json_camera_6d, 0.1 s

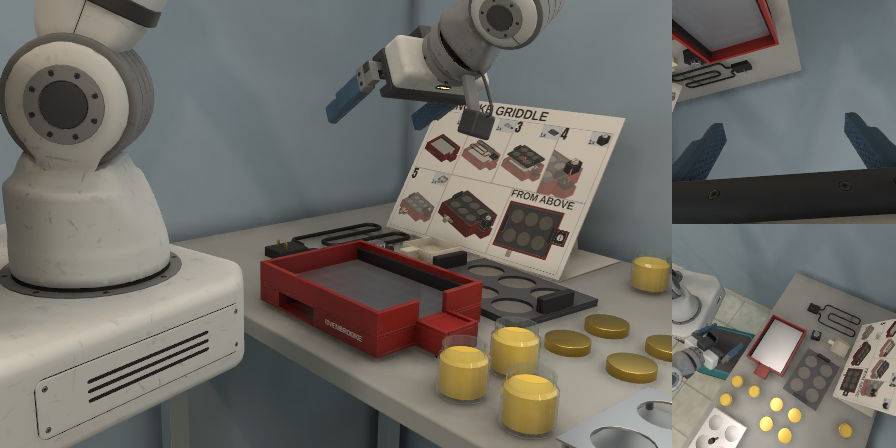R 51 -124 856, -51 35 79, -84 1 -54, 110. Base. Camera 414, 2 -97 -26
{"arm": {"position": [0.051, -0.124, 0.856], "rotation": [0.193, 0.937, -0.290, -0.840, 0.005, -0.543], "gripper": 0.110}, "base": [0.000, 0.000, 0.000]}

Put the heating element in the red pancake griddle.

{"arm": {"position": [0.031, -0.132, 0.902], "rotation": [0.376, 0.855, -0.357, -0.718, 0.025, -0.696], "gripper": 0.110}, "base": [0.000, 0.000, 0.000]}
